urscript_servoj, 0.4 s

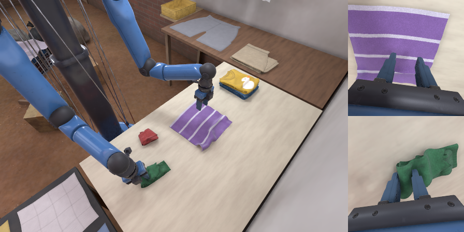R joints -10 13 77 12 -84 28, 529 -88 770, 8 23 -97, 30 92 24, 27. L joints 22 12 95 0 -108 -23, 474 378 856, 0 0 -100, 1 100 0, 42. Torso joints 701. Base. Camera 833 -165 1566, -46 42 -78, 70 72 -2
servoj([-0.1759, 0.2309, 1.3492, 0.2153, -1.4585, 0.4836]) # right
rq_move(181) # right
servoj([0.3914, 0.2140, 1.6660, 0.0038, -1.8827, -0.4026]) # left
rq_move(140) # left
set_torso([0.701])
set_base([0.000, 0.000, 0.0000])

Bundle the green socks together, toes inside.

servoj([-0.1444, 0.2147, 1.3501, 0.3097, -1.4111, 0.4377]) # right
rq_move(195) # right
set_base([0.000, 0.000, -0.0002])
